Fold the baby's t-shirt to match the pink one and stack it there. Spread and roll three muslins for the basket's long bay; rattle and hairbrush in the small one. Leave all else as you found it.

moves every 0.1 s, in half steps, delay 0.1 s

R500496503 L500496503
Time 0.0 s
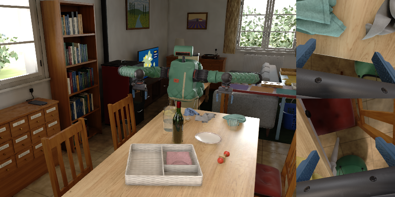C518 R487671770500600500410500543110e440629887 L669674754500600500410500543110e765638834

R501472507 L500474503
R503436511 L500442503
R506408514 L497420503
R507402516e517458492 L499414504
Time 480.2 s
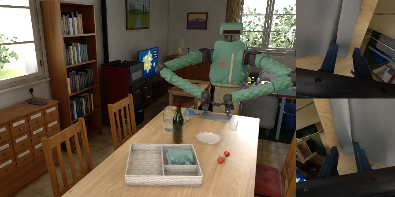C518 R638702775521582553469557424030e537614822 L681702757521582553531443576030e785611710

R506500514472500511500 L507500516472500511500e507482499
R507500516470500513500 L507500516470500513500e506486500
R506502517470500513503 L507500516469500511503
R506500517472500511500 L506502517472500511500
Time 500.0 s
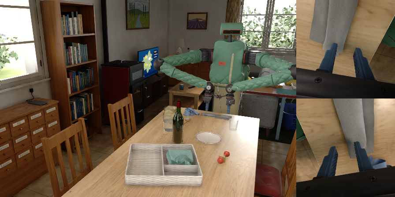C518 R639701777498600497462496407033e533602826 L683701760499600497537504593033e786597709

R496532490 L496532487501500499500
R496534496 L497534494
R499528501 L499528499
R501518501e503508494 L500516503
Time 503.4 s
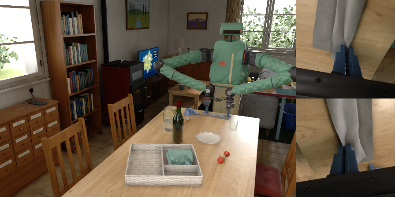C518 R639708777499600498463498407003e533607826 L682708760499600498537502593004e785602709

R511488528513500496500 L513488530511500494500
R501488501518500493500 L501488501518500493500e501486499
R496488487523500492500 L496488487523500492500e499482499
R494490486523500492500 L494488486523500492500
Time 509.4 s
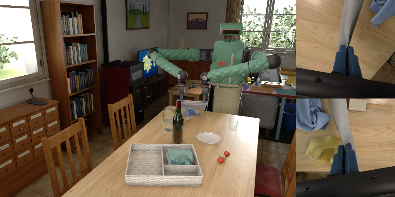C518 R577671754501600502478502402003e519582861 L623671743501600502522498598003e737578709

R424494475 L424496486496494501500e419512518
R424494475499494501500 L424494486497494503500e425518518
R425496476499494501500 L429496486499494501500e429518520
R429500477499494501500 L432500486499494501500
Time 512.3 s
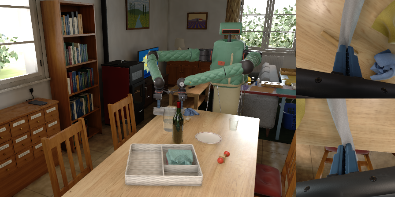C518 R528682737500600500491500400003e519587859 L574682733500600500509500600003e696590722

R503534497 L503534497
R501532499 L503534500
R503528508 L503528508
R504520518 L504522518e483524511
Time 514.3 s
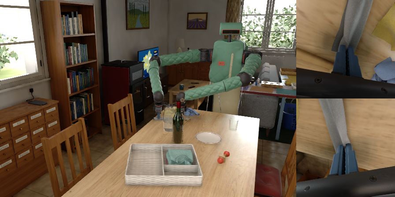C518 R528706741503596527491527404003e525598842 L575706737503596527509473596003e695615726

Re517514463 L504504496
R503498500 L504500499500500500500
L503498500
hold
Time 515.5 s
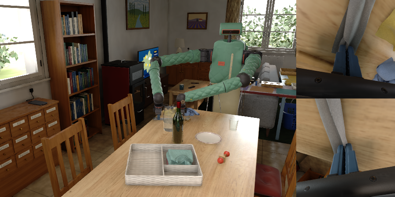C518 R528708740503595531491531405003e527599838 L575708736503595531509469595003e695616726

R501500487500500500506 L501500487500500500506
R501498490499500501509 L501500490500500500508
R501496493 L501498493
R501496493499498501512 L501494493499500501512
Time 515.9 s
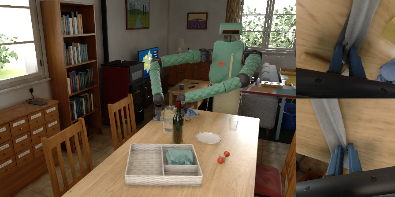C518 R528709737503595531491531405008e528600836 L574709733503595531509469595008e694617727

R501488490497498500500 L501486490496500501500
R503478489492500500500 L501478487492500500500
R501470493487502501500 L503472492486500500500
R500466500483500503504 L503468500482500501504e486474503
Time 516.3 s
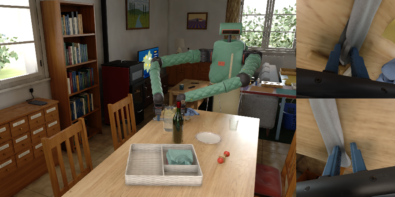C518 R527707735503596528492528404020e528599836 L574707731503596528509472596020e694615726

R501464501482500501500 L503464503480500503500e484466501
R503464506482500501503 L503464506482500501503
R506460525482500501500 L504458524482500501500
R506452548482500501503e476482566 L507452547482500501503
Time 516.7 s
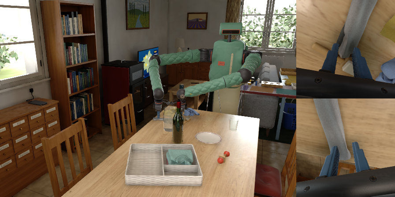C518 R527700735501599515491515402027e524595844 L574700731501599515509485598027e695606724

R507448558482500501500 L508450559482500501500
R507450558482500501500 L507450558483500503500
R506468537 L507468535490500501500
R504488513497500500500 L504488510
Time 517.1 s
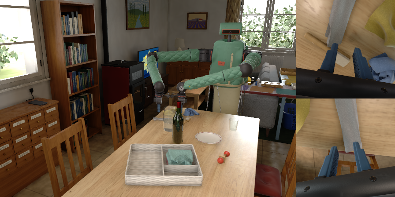C518 R528690746500600501491501400030e518590864 L575690742500600501509499600030e695595723

L503500497
hold
hold
hold
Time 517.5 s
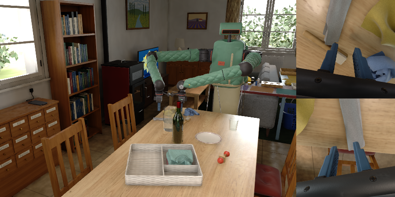C518 R528689747500600500491500400030e517590866 L575689743500600500509500600030e695594723

R503492506 L503492506e486504508
R503492506 L501492504
hold
hold
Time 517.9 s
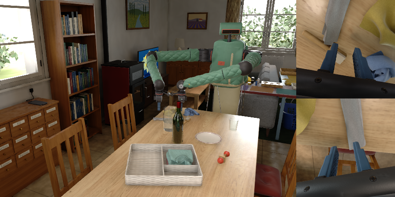C518 R528689748500600500491500400030e517590867 L575689744500600500509500600030e694592723

L503498500
hold
R501490507500502500500 L501498504500502500500
R500480520500504500500 L499502507500504500500
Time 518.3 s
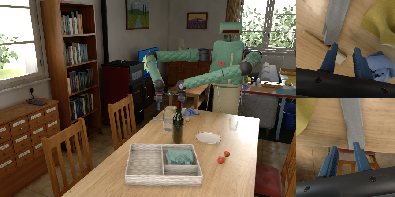C518 R528689747500600500491500400030e517590867 L575689743500600500509500600030e694592723

R496466538500506500503 L494508514500508500500
R490448564500510500500 L489514520499514501500
R489438582500514500500 L483520525499518501503
R487438592500514500500e494484582 L483522528500520500500
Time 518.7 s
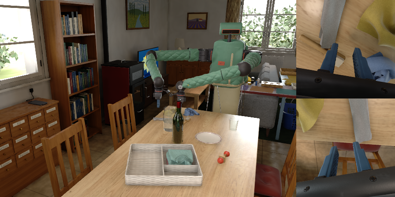C518 R527683755500600500487500401033e516588876 L573691746500600500515500599030e692594725

R487446592500514500500 L483524528500520500500e460532525
R487456589500516500500 L483526525500520500500
R487464589501516499503 L480522525500520500500
R489476588501514499500 L483526525500518500500
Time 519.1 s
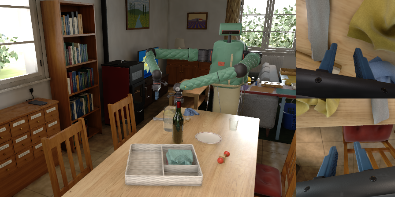C518 R524671775500600499475499403033e515585898 L569697751500600500530500595033e687598728

R489480579503512500500 L483520523499516501500
R491488559503510500500 L490514518499512501503
R497492537 L496508510500508500500
R501494516500502500500
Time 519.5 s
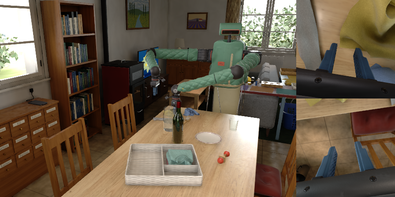C518 R521668791500600500467500406036e517587915 L565702756500600500541500591036e682602732

R503496503
hold
hold
hold
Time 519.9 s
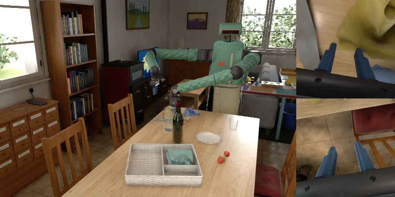C518 R521668793500600500466500406036e517587917 L565703756500600500542500591036e682603732

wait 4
L503498500
R504498499 L503500497
R504498496
hold
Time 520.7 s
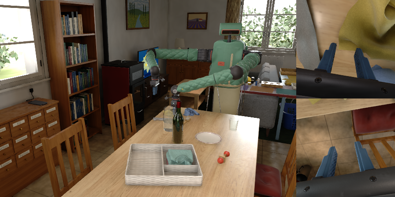C518 R521668793500600500466500406036e517587917 L565703756500600500542500591036e682603732

hold
R503496503
hold
L506504500
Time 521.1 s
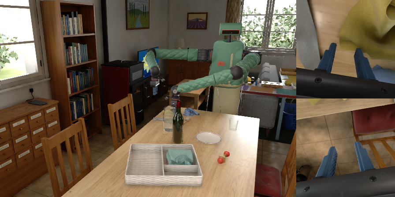C518 R521668792500600500466500406036e517587917 L565703756500600500542500591036e682603732

L507516499501500501497
L506522497
L506522497
L506518500e483520514
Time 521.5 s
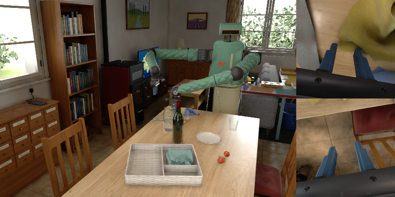C518 R521668792500600500466500406036e517587917 L565706756500600500542500591033e683606732

L504512501
L501504501
L503506503
L503502500
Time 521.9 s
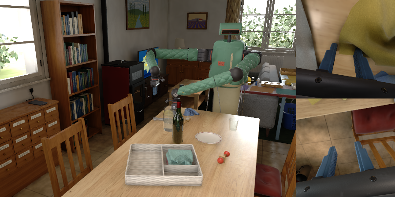C518 R521668792500600500466500406036e517587917 L566710755500600501542500591033e682607732

L503500500
L503500500500500500496
hold
hold
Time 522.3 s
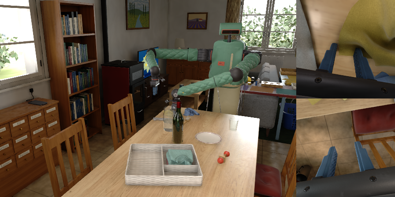C518 R521668792500600500466500406036e517587917 L566710755500600501542499591033e682608733

hold
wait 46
L503498500500500500496
hold
L501500501499500501496
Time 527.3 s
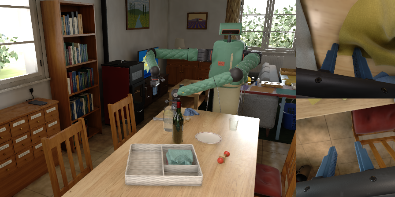C518 R521668792500600500466500406036e517587917 L566710755500600501542499591029e682608733

hold
L503498500500500500497
hold
hold
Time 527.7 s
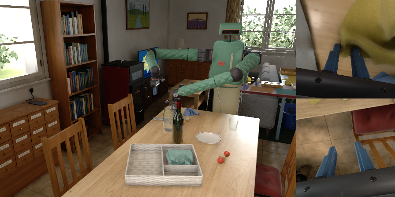C518 R521668792500600500466500406036e517587917 L566710755500600501542499591023e682608733

hold
L501498501499500501497
L501498501499500501496
hold
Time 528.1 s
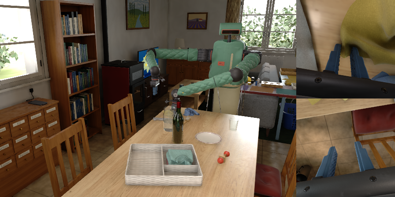C518 R521668792500600500466500406036e517587917 L566710755500600501542499591020e682608733

hold
L504500501500500500497
hold
hold
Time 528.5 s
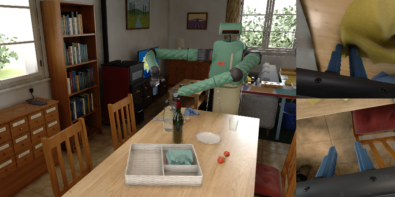C518 R521668792500600500466500406036e517587917 L566710755500600501542499591016e682608733

hold
L501498501500500500497
hold
L503498500499500501497
hold
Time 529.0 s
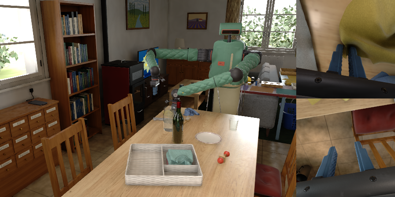C518 R521668792500600500466500406036e517587917 L566710755500600501542499591010e682608733

hold
hold
L501500501500500500497
hold
L503498500500500500505
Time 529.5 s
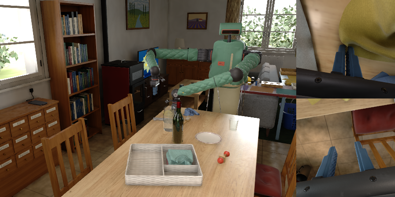C518 R521668792500600500466500406036e517587917 L566710755500600501542499591004e682608733

hold
hold
hold
L503498503500500500497
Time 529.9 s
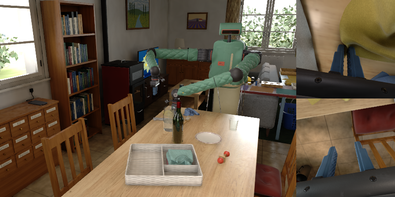C518 R521668792500600500466500406036e517587917 L566710755500600501542499591008e682608733

hold
hold
L501500501499500501505
L501498501499500501495
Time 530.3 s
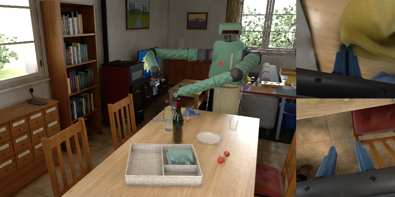C518 R521668792500600500466500406036e517587917 L566710755500600501542499591002e682608733

hold
hold
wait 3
L503494500
L503488500
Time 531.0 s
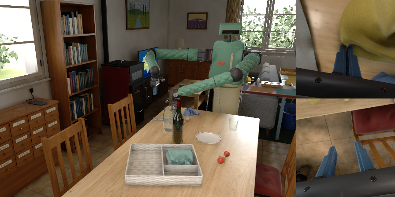C518 R521668792500600500466500406036e517587917 L566710755500600501542500591002e682608733

L503484500
hold
hold
L503496503
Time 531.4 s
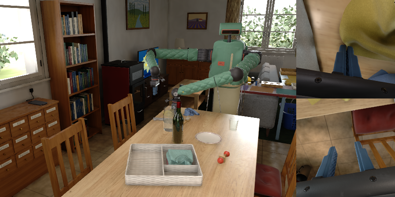C518 R521668792500600500466500406036e517587917 L566709755500600500542500591002e683607732

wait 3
L501496501
hold
hold
R501496501 L501494501
R500496503 L501490504
R496494507 L501482504
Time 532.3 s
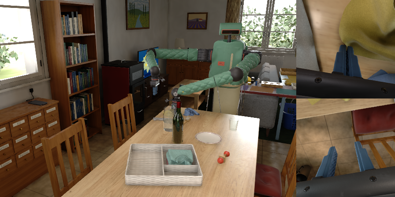C518 R521668792500600500466500406036e517587917 L566708755500600500542500591002e682607732

R493492510 L503478506
R492490511 L501470507
R489488514 L503464508e483488508
R486488517500502500500 L501456510
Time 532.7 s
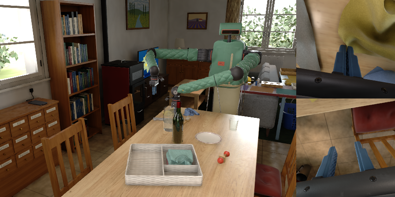C518 R519667794500600500466500406036e517587919 L565704757500600500542500591002e683604732

R486486517 L501450510
R486486517 L501442513
R490486518 L503438514
R493486521 L504430516e489468506
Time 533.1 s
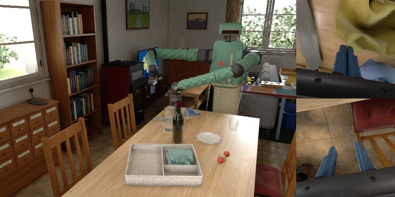C518 R515665797500600500465500406036e518588922 L565694759500600500542500591002e683598731

R497486520500502500500 L506428517
R503486517 L506424517
R511490514 L508428520
R520490514 L508424520e492470506
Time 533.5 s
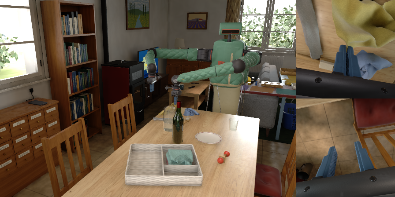C518 R514663801500600500464500407036e519588927 L565682762500600500542500591002e684589730

R527490513500502500500 L508426523e489466508
R531488511 L507424521e492466508
R537490511 L508424523e492468508
R540490509 L510424518
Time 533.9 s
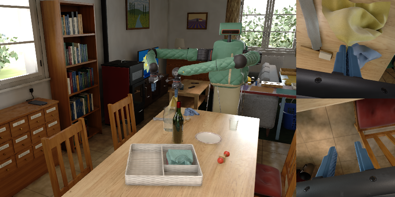C518 R519662804500600500463500407036e520589929 L567664766500600500542500591002e686580729

R540492506500502500500 L511430517
R537494503 L510428516
R535494501 L511426511e494470508
R534496500 L517420508e500466506
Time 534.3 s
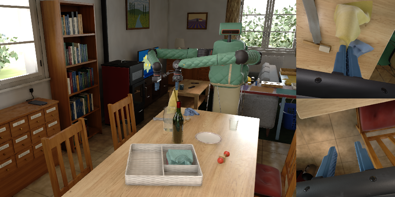C518 R526661805500600500463500407036e520589930 L568651770500600500542500591002e687571729

R531496497 L524418504e507468501
R530496496500502500500 L531416500e516464499
R530496496 L535422499e517468497
R533498496 L540424494e523470494
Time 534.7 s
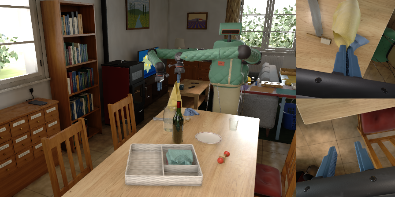C518 R533660804500600500462500408036e520589929 L572632771500600500542500591002e692561728

R531498494 L541432493e523474494
R528498494500502500500 L544444490
R531498494 L545454492
R531498494 L550464490
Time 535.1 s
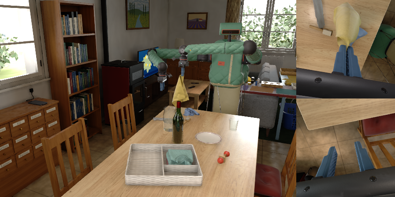C518 R539661803500600500461500408036e519588927 L581619769500600500542500591002e700554726

R531498494 L554476489
R531500494500502500500 L559480483e541492484
R531500492 L564480482e545494483
R531500492 L571480480e554498480
